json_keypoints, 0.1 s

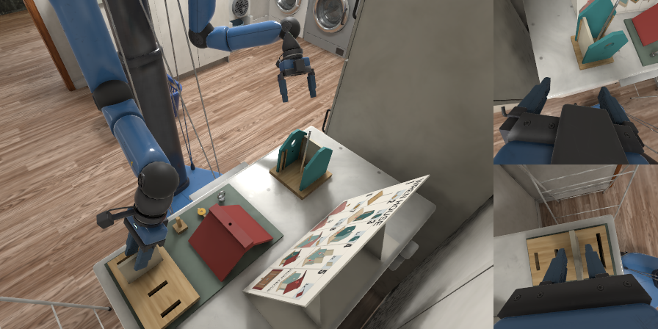R 516 -422 955, -3 -47 -88, -100 7 0, 36. L 432 280 1021, 57 -30 -76, -47 -88 0, 94. Base. Camera 903 -462 1605, -47 49 -74, 71 71 2
{"right": {"points": [520.4, -366.2, 1061.4, 544.4, -424.3, 955.4, 488.3, -420.3, 955.4]}, "left": {"points": [363.1, 316.6, 1112.3, 404.9, 230.0, 1020.7, 458.2, 330.8, 1020.6]}, "base": [0.0, 0.0, 0.000]}

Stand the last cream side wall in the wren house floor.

{"right": {"points": [519.9, -365.2, 1062.1, 526.4, -421.9, 956.1, 506.3, -420.7, 956.1]}, "left": {"points": [363.1, 317.0, 1112.1, 405.0, 230.4, 1020.6, 458.2, 331.2, 1020.5]}, "base": [0.1, 0.1, 0.000]}
